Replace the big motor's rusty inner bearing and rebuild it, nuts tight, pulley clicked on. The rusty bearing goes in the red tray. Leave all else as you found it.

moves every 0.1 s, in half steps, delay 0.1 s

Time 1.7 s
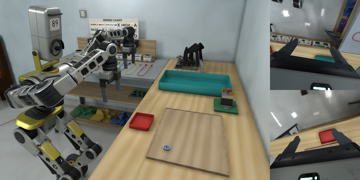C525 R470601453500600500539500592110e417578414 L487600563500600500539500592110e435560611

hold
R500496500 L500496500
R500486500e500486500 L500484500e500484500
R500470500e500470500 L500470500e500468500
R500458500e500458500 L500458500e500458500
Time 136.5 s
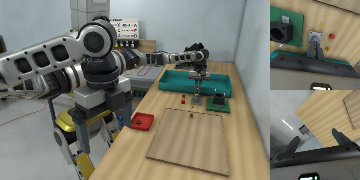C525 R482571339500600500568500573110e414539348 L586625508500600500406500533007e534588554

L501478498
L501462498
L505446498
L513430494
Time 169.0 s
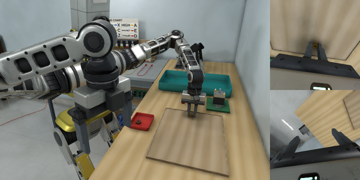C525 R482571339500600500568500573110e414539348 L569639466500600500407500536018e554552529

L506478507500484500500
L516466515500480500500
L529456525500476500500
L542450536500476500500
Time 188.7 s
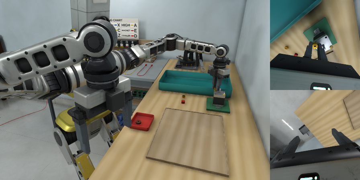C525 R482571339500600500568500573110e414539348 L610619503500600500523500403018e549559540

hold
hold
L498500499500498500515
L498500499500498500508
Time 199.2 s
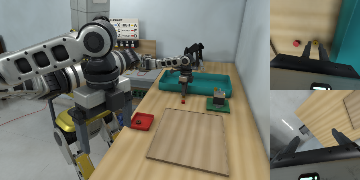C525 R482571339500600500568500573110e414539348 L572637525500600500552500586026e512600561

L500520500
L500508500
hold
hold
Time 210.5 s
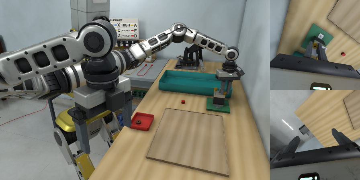C525 R482571339500600500568500573110e414539348 L617619489500600500401500512018e555542518

L500500500500620500500
L500500500500620500500
L500500500500620500500
L500500500500620500500
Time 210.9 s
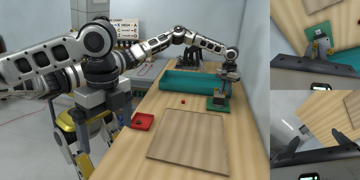C525 R482571339500600500568500573110e414539348 L617619489500600500457500590018e555546521

L500500500500620500500
L500500500500620500500
L500500500500620500500
L500500500500620500500
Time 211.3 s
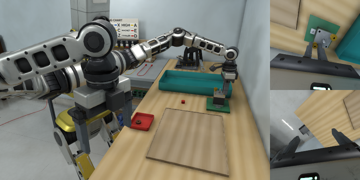C525 R482571339500600500568500573110e414539348 L617619489500600500544500590018e555549524

L500500500500620500500
L500500500500620500500
L500500500500620500500
L500500500500620500500
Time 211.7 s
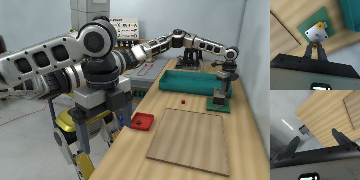C525 R482571339500600500568500573110e414539348 L617619489500600500595500532018e555550524

L500500500500620500500
L500500500500620500500
L500500500500620500500
L500500500500620500500
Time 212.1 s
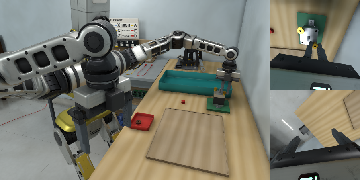C525 R482571339500600500568500573110e414539348 L617619489500600500584500446018e556552525

L500500500500620500500
L500500500500612500500
L500500500500570500500
hold
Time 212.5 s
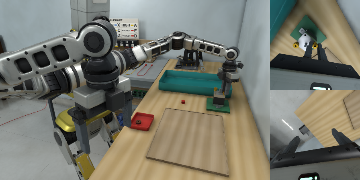C525 R482571339500600500568500573110e414539348 L617619489500600500517500401018e556553525

L500500500500504500500
hold
hold
L500500500500500500514
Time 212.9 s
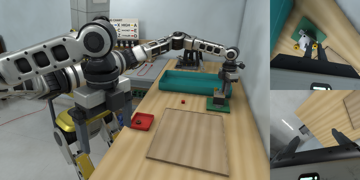C525 R482571339500600500568500573110e414539348 L617619489500600500512500401018e556554525

L500500500500500500508
hold
hold
L500500500500492500500
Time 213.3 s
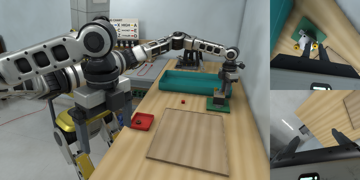C525 R482571339500600500568500573110e414539348 L617619489500600500512500401026e556554525

L500500500500450500500
L501498498500404500500
L500498500500384500500
L500500500500380500500
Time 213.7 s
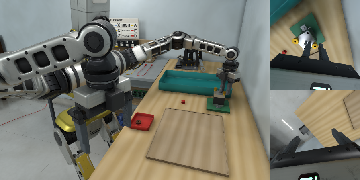C525 R482571339500600500568500573110e414539348 L617619489500600500557500418026e556553525

L500502500500380500500
L500500500500380500500
L498500499500380500500
L500500500500380500500
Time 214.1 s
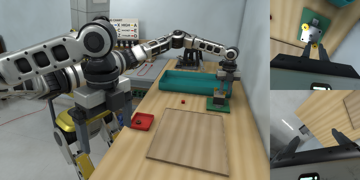C525 R482571339500600500568500573110e414539348 L617619489500600500600500493026e556551525

L500500500500380500500
L500500500500380500500
L500500500500380500500
L500500500500380500500
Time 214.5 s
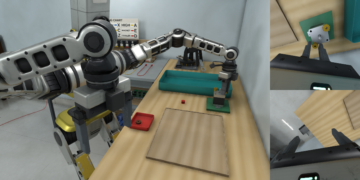C525 R482571339500600500568500573110e414539348 L617619489501600500559500581026e555549524

L500500500500380500500
L500500500500382500500
L500498500500380500500
L500500500500380500500e499482487
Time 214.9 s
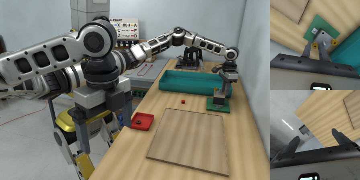C525 R482571339500600500568500573110e414539348 L617619489500600501485499599026e555547522

L500500500500380500500
L500500500500380500500
L500500500498380499500
L500500500498380499500
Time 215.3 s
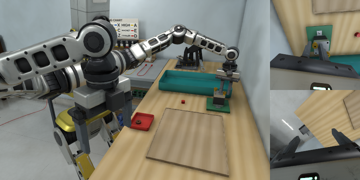C525 R482571339500600500568500573110e414539348 L617619489500600501413500549026e555544519

L500500500500380500500e499484482
L500500500500390500500
L500498500500430500500
hold
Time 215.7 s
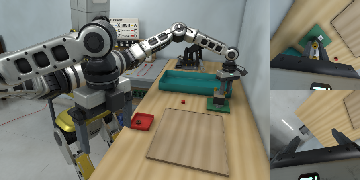C525 R482571339500600500568500573110e414539348 L617619489500600500405500469026e555541517

L500500500
hold
L500500500500500500474
hold
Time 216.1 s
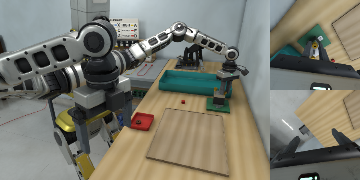C525 R482571339500600500568500573110e414539348 L617619489500600500406500465023e555540516

hold
hold
L500500500500508500500
L500500500500550500500
L500500500500596500500
